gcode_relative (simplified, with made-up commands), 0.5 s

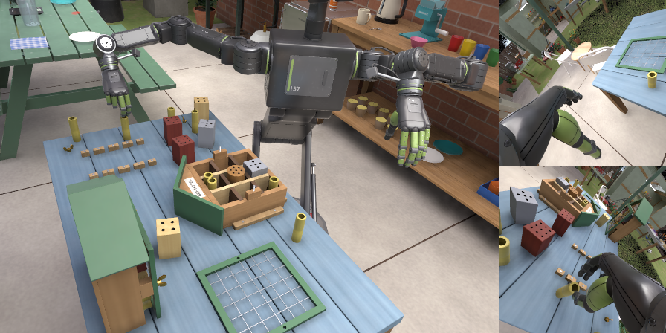R 111 -651 121, 2 -1 -100, 88 47 1, 31, tips 15 25 124, 23 71 125, 6 71 125, -10 40 65, -21 39 59. L 499 161 268, 0 0 -100, -100 0 0, 96, tips 15 12 123, 21 -106 124, 4 -106 125, -13 -107 122, -28 -104 102. Base. Camera 1280 -285 771, -80 7 -60, 3 100 8

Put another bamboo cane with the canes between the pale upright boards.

T1 G91 G1 X0.1 Y2.1 Z-24.3 A0.0 B0.0 C0.0 S36.5
